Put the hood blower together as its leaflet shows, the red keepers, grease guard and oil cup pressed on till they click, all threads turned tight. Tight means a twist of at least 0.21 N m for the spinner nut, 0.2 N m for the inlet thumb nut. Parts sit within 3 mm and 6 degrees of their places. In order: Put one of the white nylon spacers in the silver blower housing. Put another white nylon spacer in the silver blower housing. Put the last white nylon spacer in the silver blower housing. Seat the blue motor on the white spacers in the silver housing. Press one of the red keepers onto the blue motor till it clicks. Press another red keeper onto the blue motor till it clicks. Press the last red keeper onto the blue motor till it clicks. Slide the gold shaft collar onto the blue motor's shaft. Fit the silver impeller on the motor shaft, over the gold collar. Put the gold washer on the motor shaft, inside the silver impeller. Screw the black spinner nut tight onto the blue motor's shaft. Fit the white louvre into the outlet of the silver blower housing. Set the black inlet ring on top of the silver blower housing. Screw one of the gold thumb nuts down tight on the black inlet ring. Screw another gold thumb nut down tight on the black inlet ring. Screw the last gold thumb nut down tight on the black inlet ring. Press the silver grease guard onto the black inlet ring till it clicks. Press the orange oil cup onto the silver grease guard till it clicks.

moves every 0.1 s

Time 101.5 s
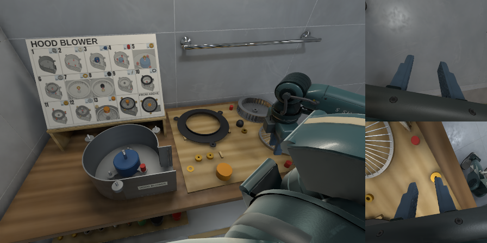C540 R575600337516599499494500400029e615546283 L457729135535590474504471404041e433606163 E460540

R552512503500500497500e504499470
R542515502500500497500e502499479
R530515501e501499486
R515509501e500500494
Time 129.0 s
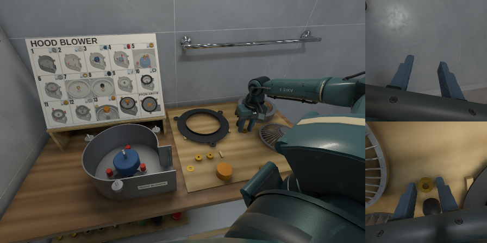C540 R567623383500600500402500480033e598540320 L457729135535590474504471404041e432605163 E460540

R500500500
hold
hold
hold
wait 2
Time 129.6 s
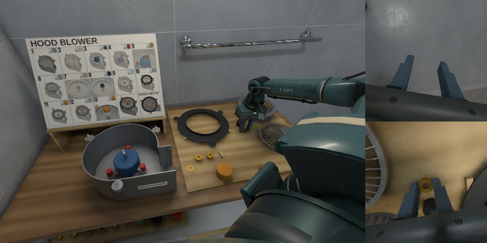C540 R567623382500600500402500480023e598540320 L457729135535590474504471404041e432605163 E460540

hold
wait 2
R493487497
R484475493
R472470488
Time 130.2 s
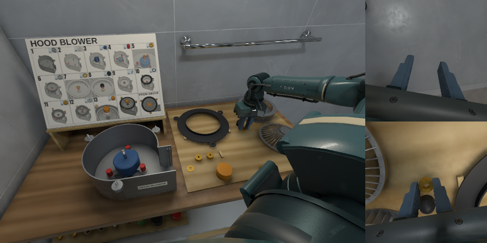C540 R564619382500600500402500480022e599540319 L457729135535590474504471404041e432605163 E460540

R462472484
R455475482
R453479480
R452482479
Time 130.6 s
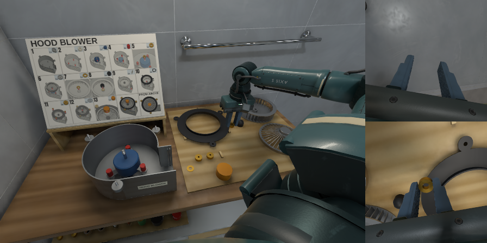C540 R545606373500600501402500480022e597539321 L457729135535590474504471404041e432605163 E460540

R451483480
R451485480
R451487479e477491519
R450488479e473488522 Le500500500
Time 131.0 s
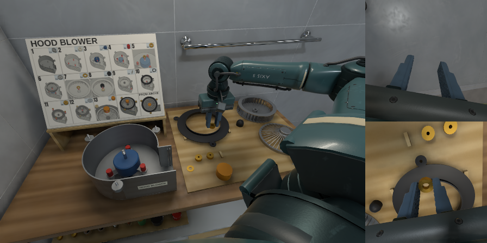C540 R526600366500600500402500480022e589536329 L457729135535590474504471404041e432606163 E460540

R450487480
R450489479
R450490479
R449491479
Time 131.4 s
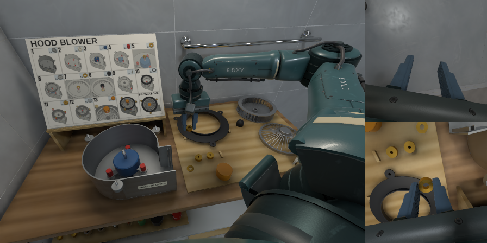C540 R504595356500600500402500481022e574531338 L457729135535590474504471404041e432605163 E460540

R449492479e456488517
R449493479e454488514
R449494479e452490511
R449495479499500501500
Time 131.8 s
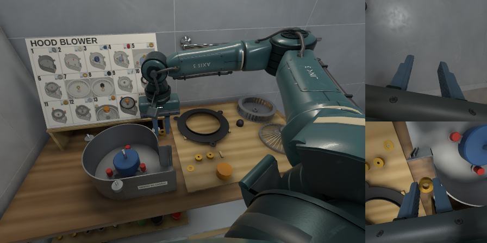C540 R482591347500600501402500481022e553526345 L457728135535590474503471404041e431605163 E460540

R449497479
R450500479
R452502480
R463508484
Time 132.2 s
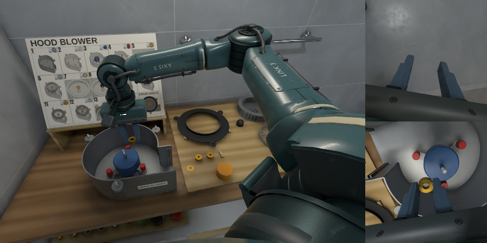C540 R460591338500600500402500481022e531526345 L457728135535590474503471404041e431605163 E460540

R476511489
R489508496
R497503500
hold
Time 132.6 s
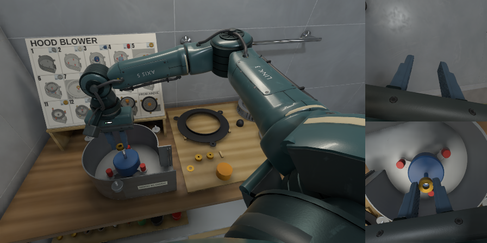C540 R451594334499600500402499481022e524527344 L457728135535590474504471404041e431605163 E460540

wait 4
R501500500
hold
hold
hold
R500500501
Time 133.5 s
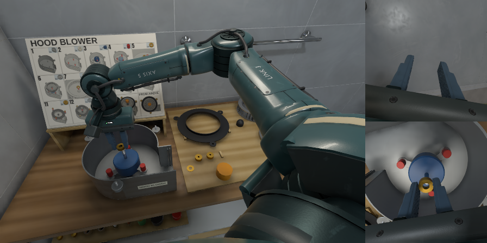C540 R451594335499600500402499481022e525527345 L457728135535590474504471404041e431605163 E460540

R500502502
R500504502
R500505502
R500505503
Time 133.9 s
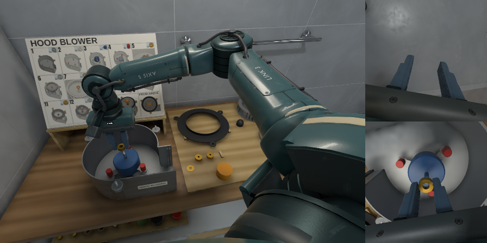C540 R451595335499600500402499481022e525528345 L457728135535590474504471404041e431605163 E460540

R499505503
R499504503
R500504502
R500505502
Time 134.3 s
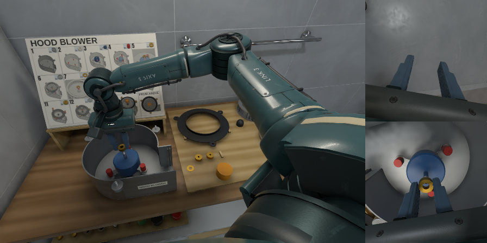C540 R451597336499600500402499480022e525529345 L457728135535590474504471404041e431605163 E460540

R500505501
R500505500
R500505500
R500506500
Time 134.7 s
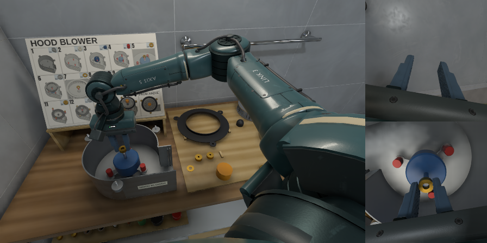C540 R451600337499600500402499480022e524530345 L457728135535590474504471404041e431605163 E460540

R500506500
R500505500
R500505500
R500505500
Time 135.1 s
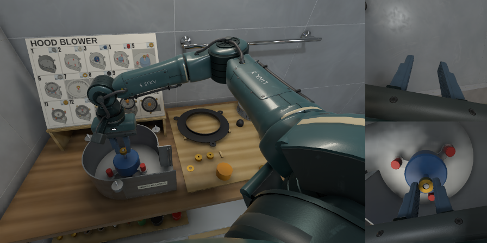C540 R451602337499600500402499480022e524531345 L457728135535590474504471404041e431605163 E460540

R500505500
R500505500e499500500
R500506500e499500500
R500505500e499501500
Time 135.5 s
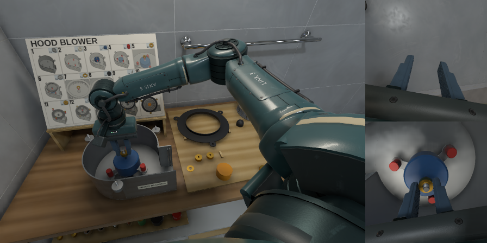C540 R451605337499600500402499480022e524532345 L457729135535590474504471404041e432606163 E460540

R500506500e499502500
R500506500
R500505500
R500505500
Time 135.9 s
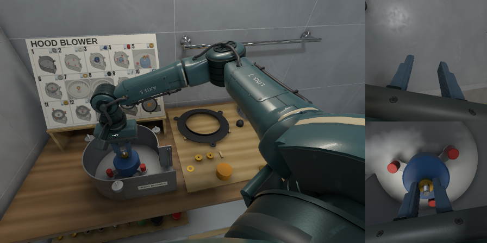C540 R451607337499600500402499480022e523533345 L457729135535590474504471404041e432606163 E460540

R500505500
R500505500
R500505500
R500504500
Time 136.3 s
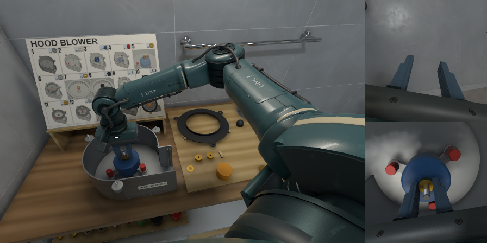C540 R451610337499600500402499480022e523534345 L457729135535590474504471404041e432606163 E460540

R500502500
hold
hold
R500501500500500500510
R500500500
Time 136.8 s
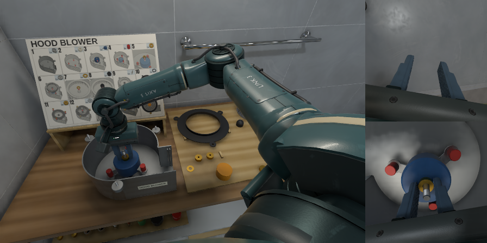C540 R451610337499600500402499481025e523534345 L457729135535590474504471404041e432606163 E460540

R500499500
hold
hold
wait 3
R501486501
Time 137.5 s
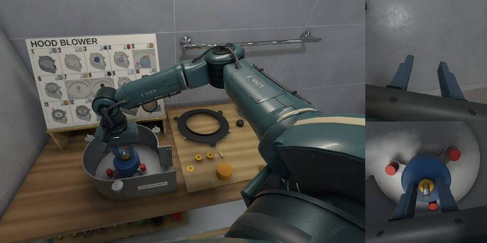C540 R451610337499600500402499480032e523534345 L457729135535590474504471404041e432606163 E460540

R504471503
R513462508
R523462513501499500500
R533469519503500500500
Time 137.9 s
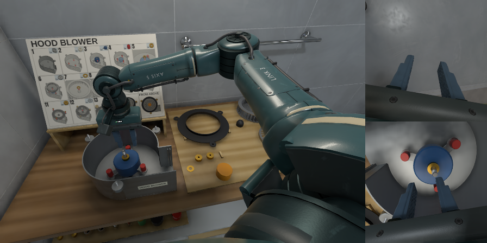C540 R455597339499600501402499481032e531528346 L457729135535590474504471404041e432606163 E460540

R540479524503500500500
R544489527503500500500e546495498
R545495527503500500500e546497495
R546498527503500500500
